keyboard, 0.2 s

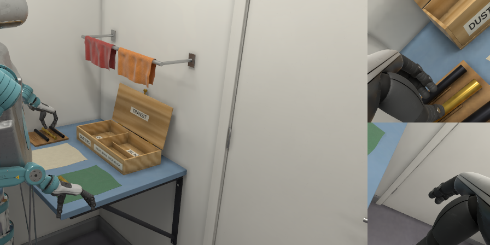R -314 824 1187, 16 99 6, 90 -17 40, 96, tips 15 -12 123, 21 106 124, 4 106 125. L -632 809 1895, 4 100 4, -73 5 -68, 22, tips 15 -29 124, 21 -66 125, 4 -66 125. Base. Camera 1675, 3 36 93, 100 -9 0

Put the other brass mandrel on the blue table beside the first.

L> a2 f5 w3 z2
